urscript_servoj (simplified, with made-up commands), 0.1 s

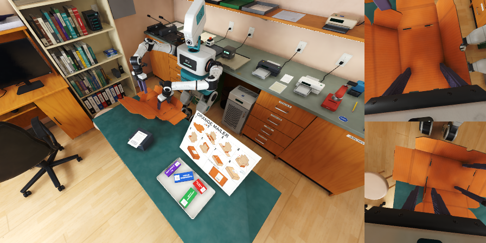R joints 117 13 -114 57 -56 87 -144, 576 -100 110, 2 8 -100, -5 100 8, 40. L joints 104 30 -104 84 -64 69 -43, 519 70 18, -1 -34 -94, -100 2 0, 96. Torso joints 258. Base. Camera 1071 855 920, -45 -46 -77, -70 72 -2
right: servoj([2.0344, 0.2315, -1.9821, 0.9969, -0.9843, 1.5211, -2.5154])
right: rq_move(175)
left: servoj([1.8128, 0.5308, -1.8140, 1.4660, -1.1127, 1.2110, -0.7466])
left: rq_move(63)
set_torso([0.258])
set_base([0.000, 0.000, 0.0000])

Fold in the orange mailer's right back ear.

right: servoj([2.0115, 0.2129, -1.9897, 0.9745, -0.9913, 1.5210, -2.5126])
right: rq_move(181)
left: servoj([1.8036, 0.5268, -1.8196, 1.4641, -1.1198, 1.2041, -0.7534])
set_base([0.000, 0.000, 0.0001])
